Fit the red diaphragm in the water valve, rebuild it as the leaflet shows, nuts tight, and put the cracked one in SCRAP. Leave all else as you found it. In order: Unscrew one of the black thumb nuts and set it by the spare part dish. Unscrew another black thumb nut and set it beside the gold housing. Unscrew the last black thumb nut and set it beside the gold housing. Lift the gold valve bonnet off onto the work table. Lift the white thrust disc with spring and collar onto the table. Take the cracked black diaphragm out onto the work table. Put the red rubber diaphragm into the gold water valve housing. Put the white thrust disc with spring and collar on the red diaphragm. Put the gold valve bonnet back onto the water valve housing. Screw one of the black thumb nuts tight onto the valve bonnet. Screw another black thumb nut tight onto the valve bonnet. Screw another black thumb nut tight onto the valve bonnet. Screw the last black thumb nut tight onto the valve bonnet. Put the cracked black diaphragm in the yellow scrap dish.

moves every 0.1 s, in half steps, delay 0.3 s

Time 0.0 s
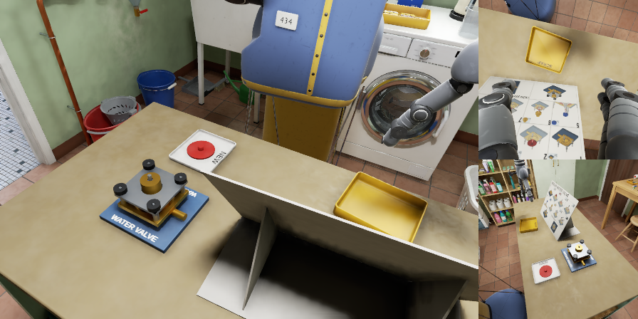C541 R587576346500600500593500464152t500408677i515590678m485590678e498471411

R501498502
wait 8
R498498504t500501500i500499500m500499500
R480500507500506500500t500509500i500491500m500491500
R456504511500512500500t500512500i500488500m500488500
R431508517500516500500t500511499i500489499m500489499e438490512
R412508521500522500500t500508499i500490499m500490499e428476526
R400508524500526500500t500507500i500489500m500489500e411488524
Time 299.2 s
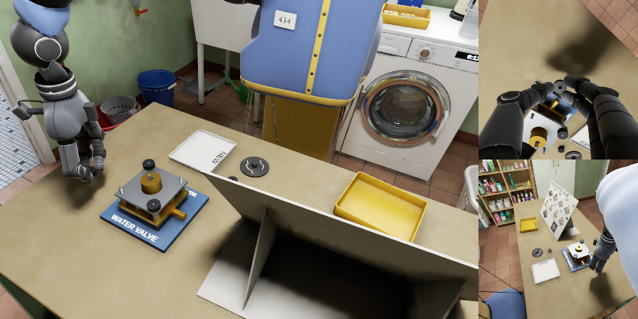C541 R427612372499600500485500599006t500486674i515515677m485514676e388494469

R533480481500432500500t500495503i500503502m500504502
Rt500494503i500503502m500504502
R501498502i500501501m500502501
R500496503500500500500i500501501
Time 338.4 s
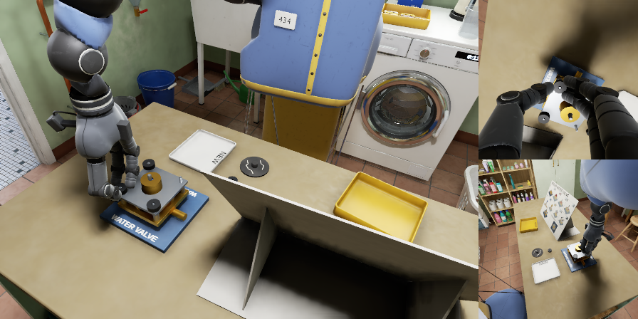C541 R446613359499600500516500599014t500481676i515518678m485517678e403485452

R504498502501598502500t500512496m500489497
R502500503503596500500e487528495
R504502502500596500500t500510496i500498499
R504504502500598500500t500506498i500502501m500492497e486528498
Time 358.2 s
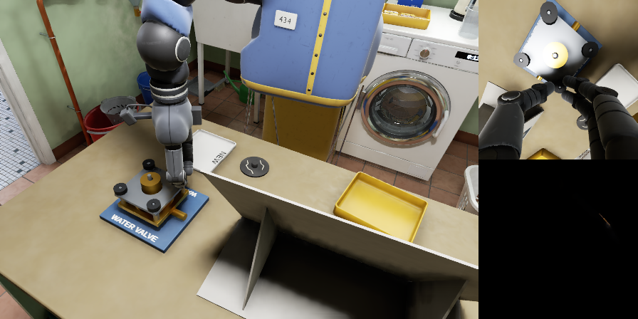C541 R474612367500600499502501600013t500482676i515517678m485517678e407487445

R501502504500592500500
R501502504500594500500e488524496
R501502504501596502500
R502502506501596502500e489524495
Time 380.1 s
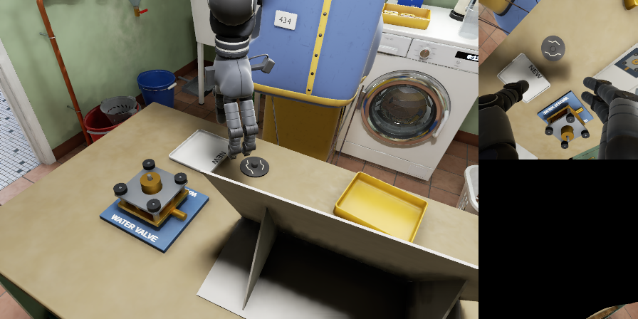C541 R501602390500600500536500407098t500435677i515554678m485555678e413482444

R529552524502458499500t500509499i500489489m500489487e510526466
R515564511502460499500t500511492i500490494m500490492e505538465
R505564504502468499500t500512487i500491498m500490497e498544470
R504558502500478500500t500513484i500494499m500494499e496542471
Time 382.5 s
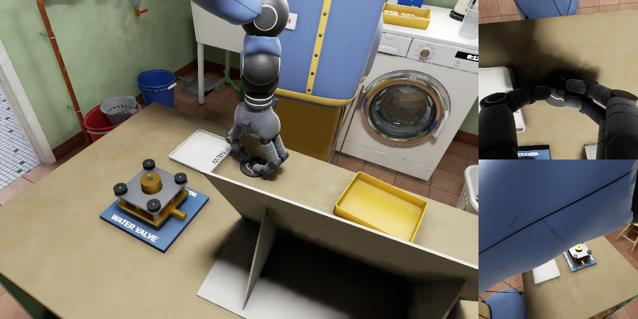C541 R514635400501600500580500440022t500477658i515522659m485521659e421499423

Rt500505500i500495500m500495500
R503500500
Rt500505500i500495500m500495500
Rt500503500i500495500m500495500
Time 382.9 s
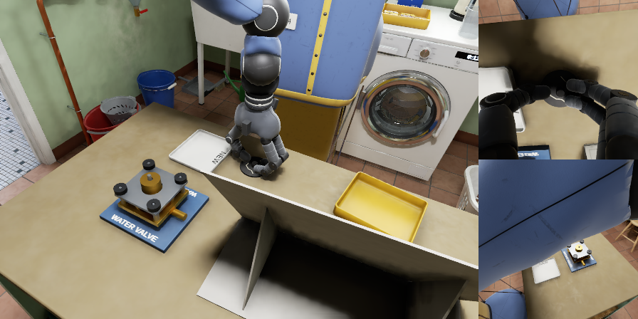C541 R514635400500600500580500440024t500476659i515522660m485522660e421498423

Rt500503500i500495500m500495500
Rt500503500i500495500m500495500
Rt500504500i500495500m500495500
Rt500504500i500495500m500495500
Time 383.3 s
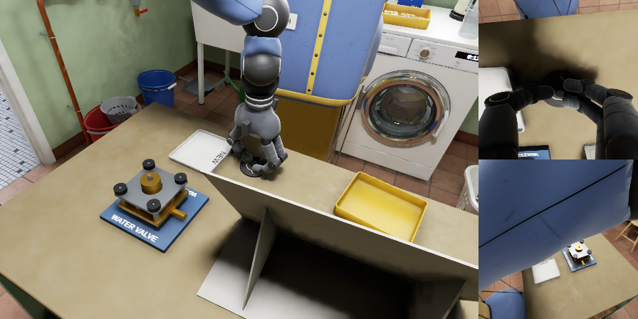C541 R515635400500600500580500440013t500482659i515517660m485517660e421499423

Rt500501500i500495500m500501500
Rt500500499i500500499m500499499
Rt500502498i500500499m500497498
Rt500504497i500499498m500495498
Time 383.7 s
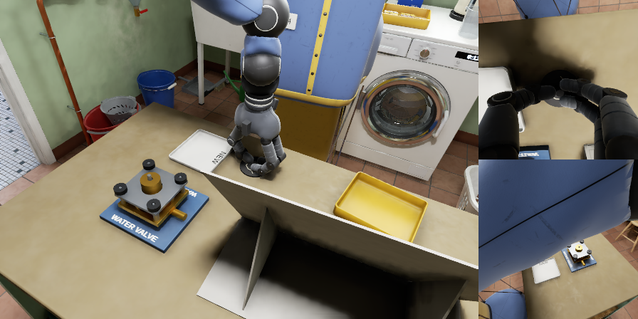C541 R514635400500600500580500440005t500485659i515511660m485513660e421499423

Rt500503498m500496498
Rt500503498i500498499
Rt500503499m500496499
R501494502
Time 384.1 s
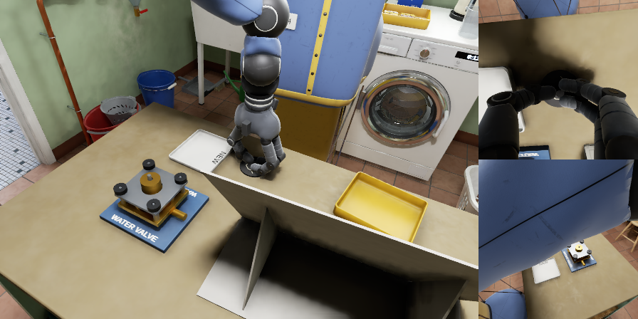C541 R514635400500600500580500440003t500485658i515510659m485512660e421499423

R501486502
R503474500t500504498m500496498
R504458502i500498500m500495498
R504440502
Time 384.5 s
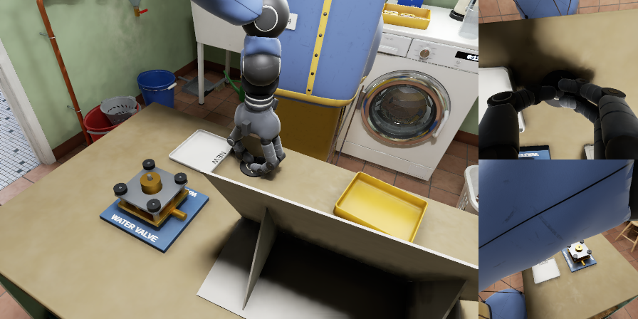C541 R514635400500600500580500440002t500486658i515509659m485512660e421499423

R503418500e493446539
R508406497e500438542
R520408491e510446532
R541426478e530460508
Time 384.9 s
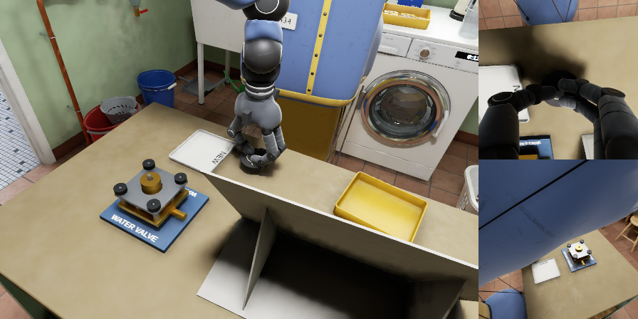C541 R515626400501600500580500440001t500486658i515509659m485511660e421493427

R565452464e554474476
R585476454e573488454
R595490450e583498444
R597498451e583506444
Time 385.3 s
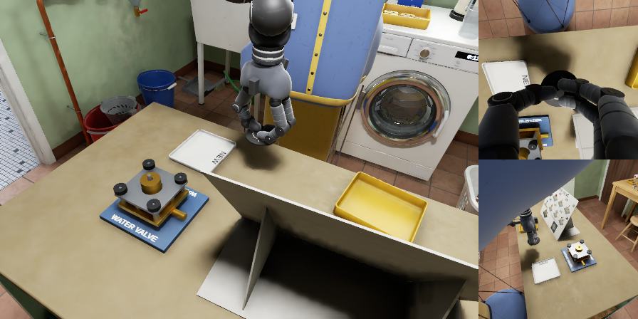C541 R519608398501600500580499440001t500486658i515508659m485511660e424481433

R599498450e587508446
R599498450e587510450
R596498449e587510453
R598498448e589510456
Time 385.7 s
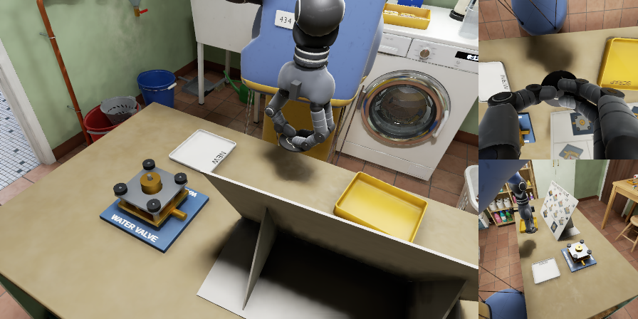C541 R537605387500600501580501440001t500486658i515508659m485511660e442479422

R598498448e590512461
R595500450e587514468
R588500455e584514473
R574508462e569518476
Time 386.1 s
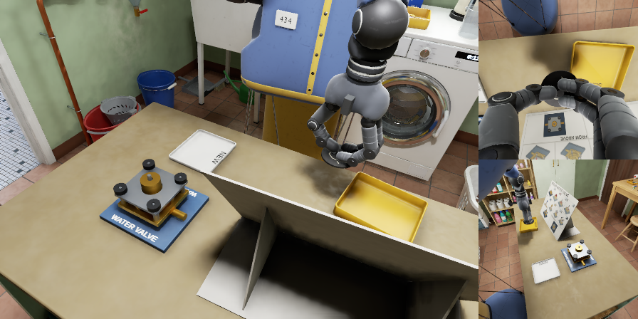C541 R558605375500600501580501440001t500486658i515508659m485511660e463480411

R550524474e547526477
R527540486e525532477
R509546496e509532479
R503536500
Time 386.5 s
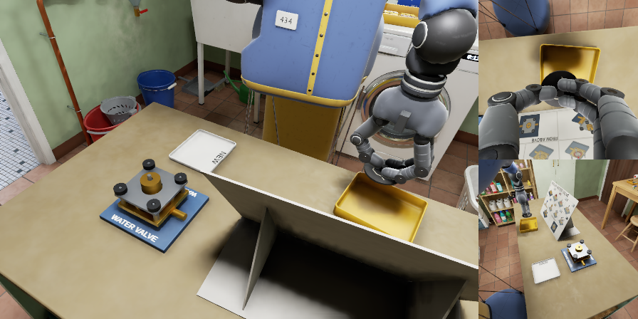C541 R577606365500600501580501440001t500486658i515508659m485511660e481482405

R500518503t500504498m500495497
R500504503
hold
hold
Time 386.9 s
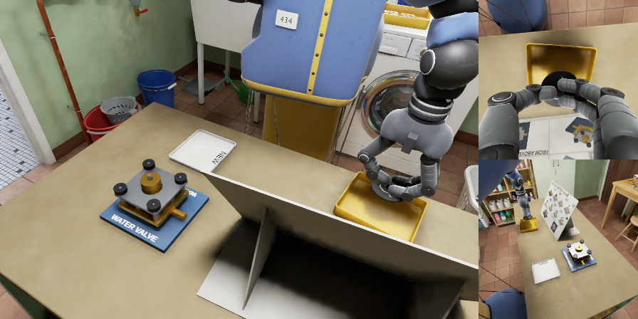C541 R580615363500600501580500440001t500486658i515508659m485511660e485488401

hold
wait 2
R501500502
hold
R501498502
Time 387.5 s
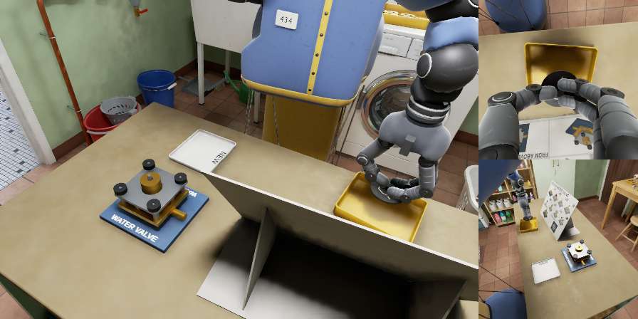C541 R580615363500600500580500440001t500486658i515508659m485511660e485488400

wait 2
R505514507
R505532511
R506552513
R506562508e511540480
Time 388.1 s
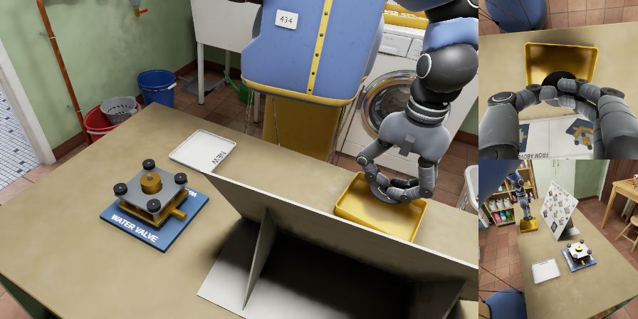C541 R580616363500600500580500440001t500486658i515508659m485511660e485489400

R503560505e510536483
R503548505
R502532503
R501516502
